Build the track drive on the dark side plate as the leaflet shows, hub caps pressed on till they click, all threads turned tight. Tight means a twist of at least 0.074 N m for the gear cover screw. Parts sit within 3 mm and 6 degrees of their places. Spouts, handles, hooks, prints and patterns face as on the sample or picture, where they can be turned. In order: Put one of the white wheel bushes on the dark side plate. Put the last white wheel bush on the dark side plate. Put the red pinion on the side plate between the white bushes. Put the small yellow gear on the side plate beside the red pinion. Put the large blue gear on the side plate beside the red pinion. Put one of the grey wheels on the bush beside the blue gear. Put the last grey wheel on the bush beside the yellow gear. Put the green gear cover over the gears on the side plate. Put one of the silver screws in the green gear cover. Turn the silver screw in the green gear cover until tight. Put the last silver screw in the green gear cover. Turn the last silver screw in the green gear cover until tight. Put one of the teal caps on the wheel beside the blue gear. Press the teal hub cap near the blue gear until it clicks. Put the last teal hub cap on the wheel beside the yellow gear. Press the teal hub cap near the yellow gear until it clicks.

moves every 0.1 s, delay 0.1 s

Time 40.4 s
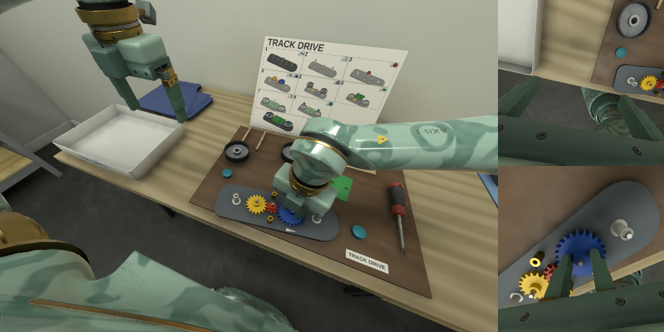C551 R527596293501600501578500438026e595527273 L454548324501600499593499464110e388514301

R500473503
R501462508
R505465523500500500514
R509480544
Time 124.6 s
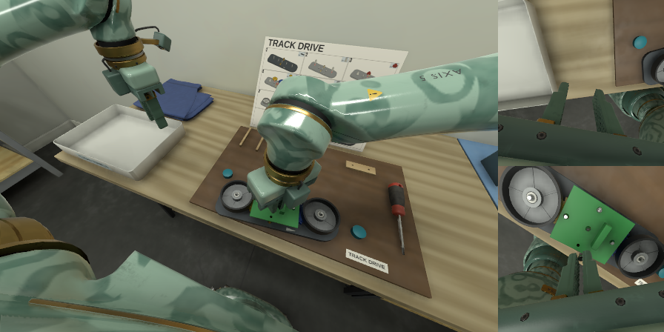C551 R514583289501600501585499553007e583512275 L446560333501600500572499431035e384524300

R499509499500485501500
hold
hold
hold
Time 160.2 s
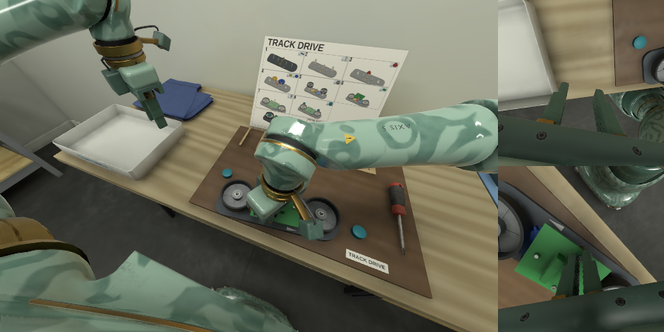C551 R514593289501600501413501450007e584527278 L446560333501600500572499431035e384523300

R500500500501561500500
R500500500501561501500
R500500500500561501500
R500500500500561501500
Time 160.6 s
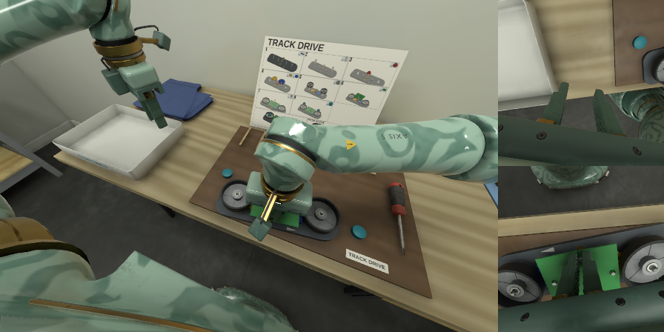C551 R514593289500600501406500535007e585533279 L446560333501600500572499431035e384523300

R500500500500561500500
R500500500500561500500
R500500500500561501500
R500500500500561501500e499524498
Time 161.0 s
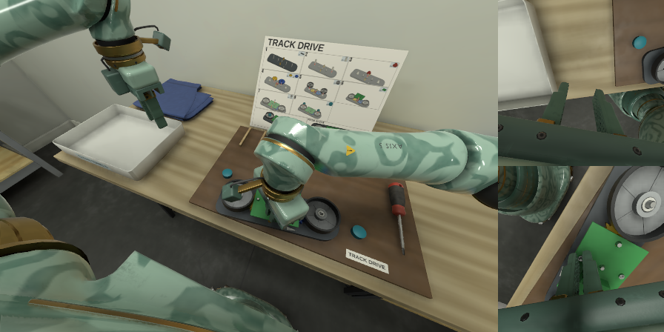C551 R514593289501600501467499594007e585540278 L446560333501600500572499431035e384523300

R500500500500561501500
R500500500500557500500
R500500500500537500500
hold
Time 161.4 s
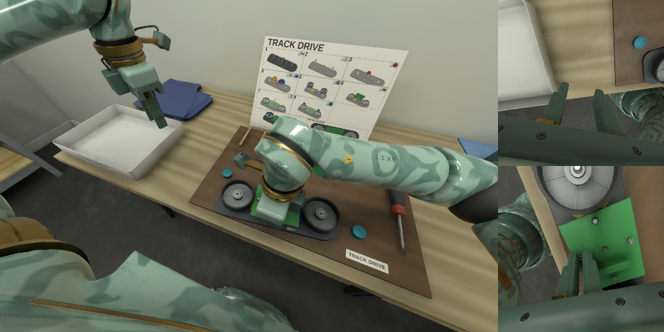C551 R514593289501600501547498588007e584549278 L446560333501600500572499431035e384523300

R500500500500502501500
hold
R500500500500497500505
R499500500500482500500
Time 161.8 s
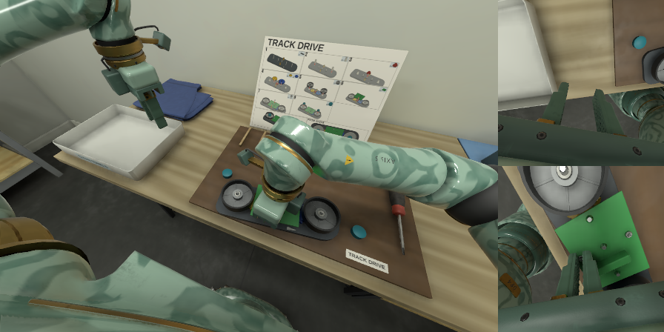C551 R514593289500600501551499586007e584551277 L446560333501600500572499431035e384523300

R499499499500466500500
R500499499500457500500
R500500499500455499500
R500500499500456499500
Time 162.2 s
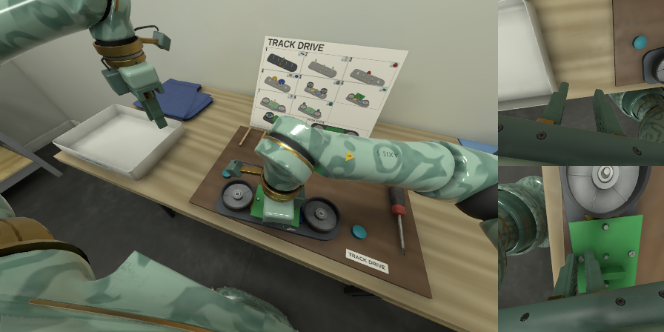C551 R514593289500600501506499600012e585547278 L446560333501600500572499431035e384523300

R500499499500459500500
R500499499500473500500
hold
hold
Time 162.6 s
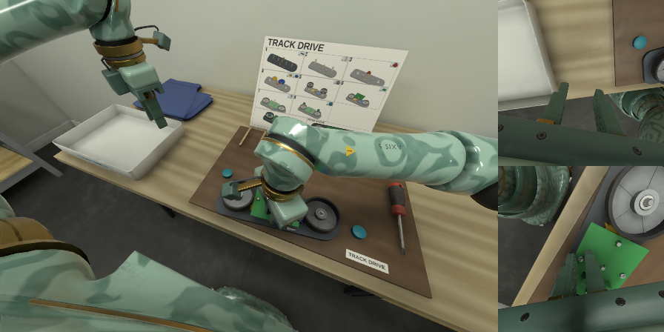C551 R514593289501600501459499591012e585541278 L446560333501600500572499431035e384523300

hold
R501500500500519500495
R501500500500538501500
R501500500500547501500
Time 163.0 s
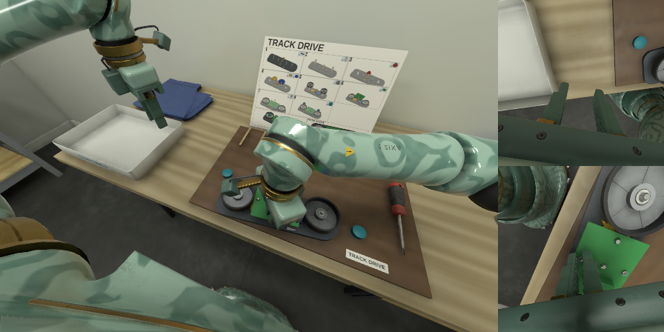C551 R514593289501600501475499597007e585542278 L446560333501600500572499431035e384523300

R501500500500548500500
R501500500500548500497
R500500500500545500500
R500500500500529500500
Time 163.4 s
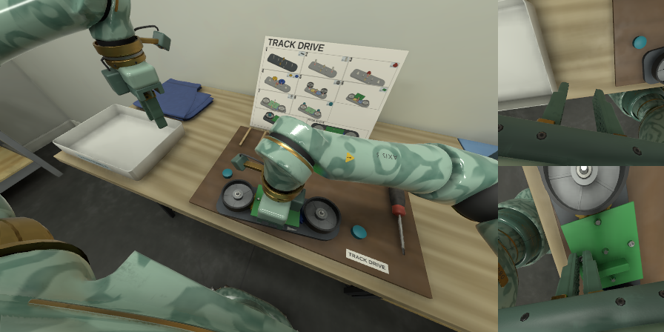C551 R514593289501600501542499591007e585548278 L446560333501600500572499431035e384523300

R500500500500511500500
hold
hold
R500500500500475500505
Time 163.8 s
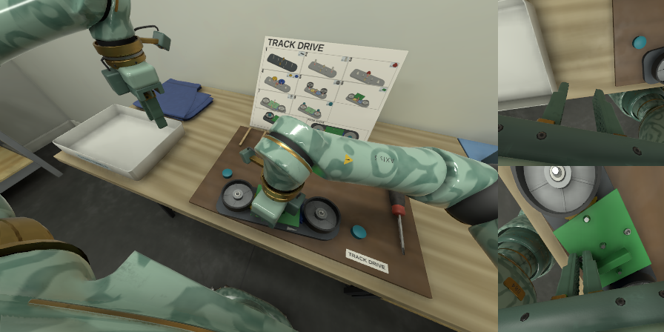C551 R514593289501600501557499582007e584550278 L446560333501600500572499431035e384523300

R500500500500451500500e503487501
R500500499500439500500
R500499499500438500500
R500499499500438499500
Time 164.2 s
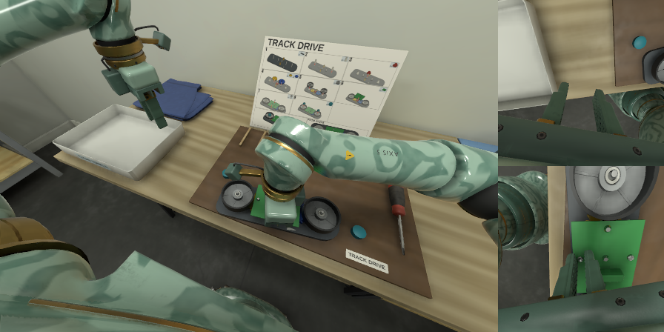C551 R514593289500600501494499600012e585546278 L446560333501600500572499431035e384523300

R500499499500443499500
R500500499500463500500
hold
hold
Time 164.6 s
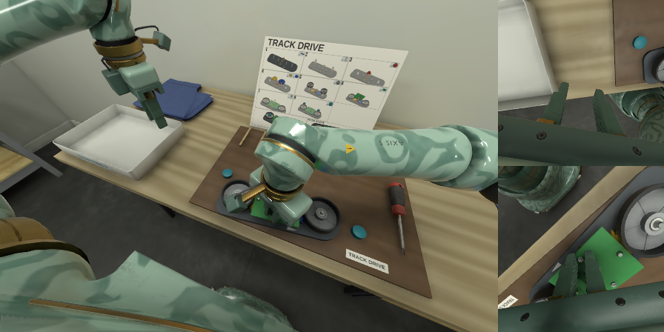C551 R514593289501600501434500575012e585538278 L446560333501600500572499431035e384523300

R500499500
R500499500500500500488
hold
hold
hold
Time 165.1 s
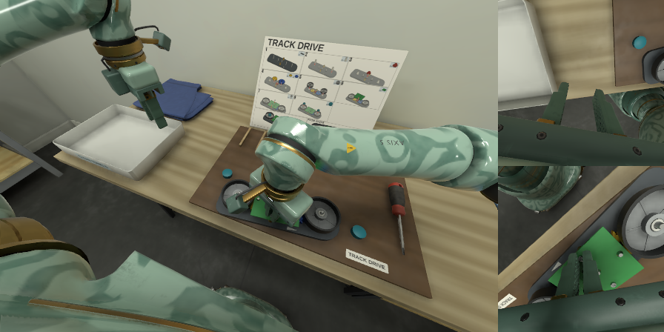C551 R514593289500600501434500575007e586538278 L446560333501600500572499431035e384523300

R500500500500503500500
R500500500500515500500
R500500500501525500500
R500500500501520500500
R500500500500509500500
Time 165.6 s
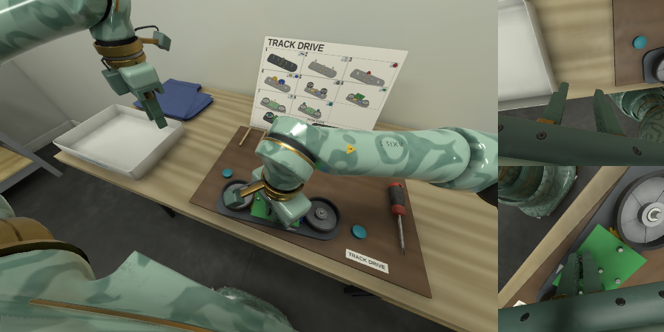C551 R514593289501600501449499586007e585540278 L446560333501600500572499431035e384523300

hold
hold
R500500500500514500500
R500500500500526500500
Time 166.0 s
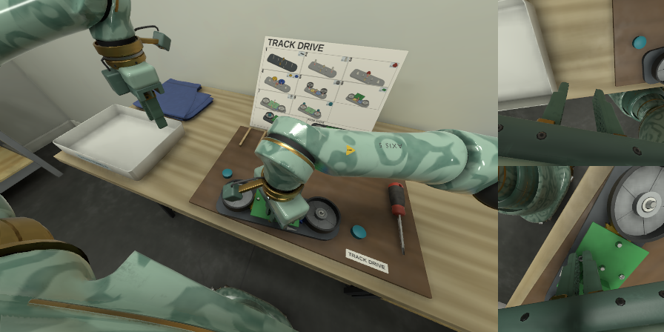C551 R514593289501600501457499590007e585541278 L446560333501600500572499431035e384523300

R500500500500521500500
hold
hold
hold
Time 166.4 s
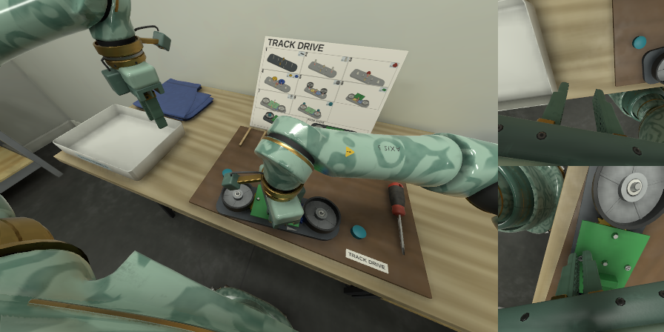C551 R514593289501600501481500598007e585543278 L446560333501600500572499431035e384523300

R500500500501515500500
R500500500501527500500
R500500500500521501500
R500500500500508501500
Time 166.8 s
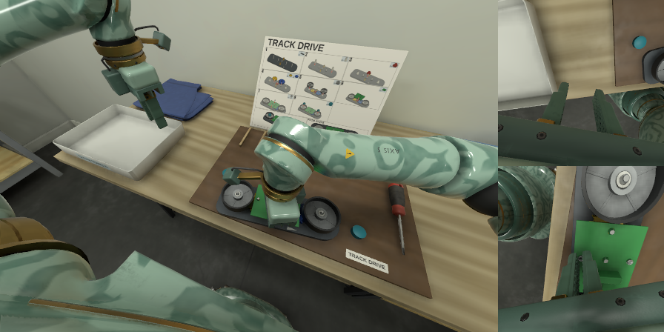C551 R514593289501600501500499600007e585544278 L446560333501600500572499431035e384523300

hold
hold
R500500500500476499510
R500500500500453499505
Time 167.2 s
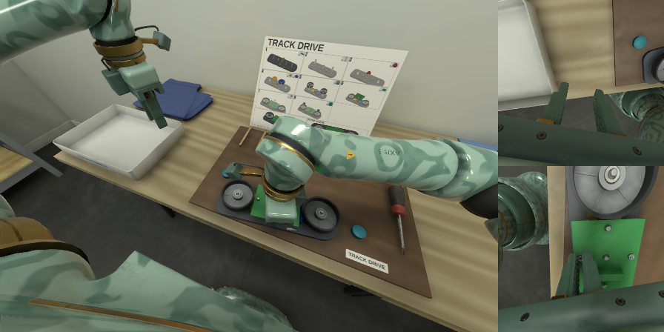C551 R514593289500600501507499600007e585545278 L446560333501600500572499431035e384523300

R500500500500442500500e501484501
R500500500501441500500
R500500500501440500500
R500500500501440499500
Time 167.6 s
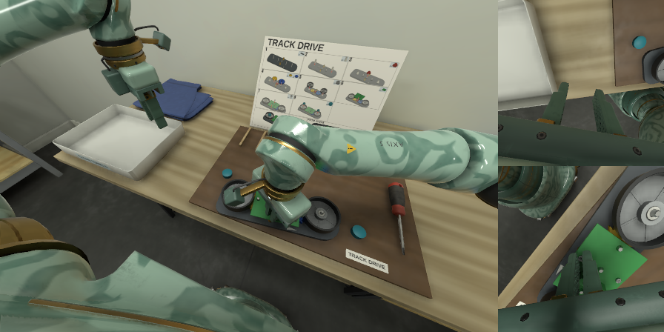C551 R514593289500600501438499578007e586539278 L446560333501600500572499431035e384523300

R500500500500440499500
R500500499500441500500
R500500499500441500500
R501499499500445500500
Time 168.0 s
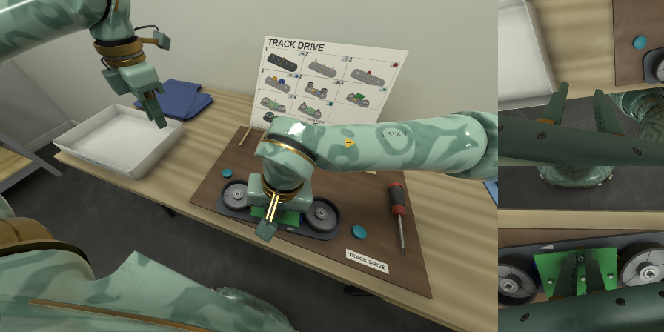C551 R514593289501600501400500504012e585531278 L446560333501600500572499431035e384523300

R501499500500465500500
R500500500500486500500
hold
hold
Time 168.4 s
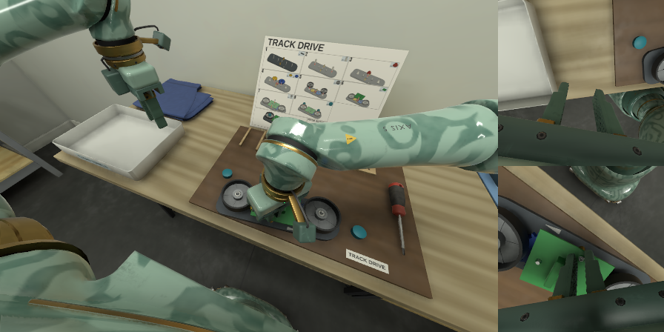C551 R514593289501600501412501453012e585527278 L446560333501600500572499431035e384523300

R500499500500525500495
R500499500500549500500e504516500
R500499500500561500500
R500499500500562501500
